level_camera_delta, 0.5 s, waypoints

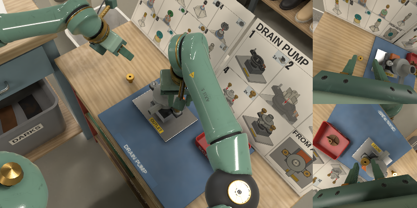R 73 675 394, -1 100 1, -100 -1 -4, 36. L -88 677 567, 44 88 21, 68 -17 -71, 46. Base. Camera 831, 1 87 50, 100 -2 0

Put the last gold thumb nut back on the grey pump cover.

R507479466514422493503 L513555498460424517500 B500500500
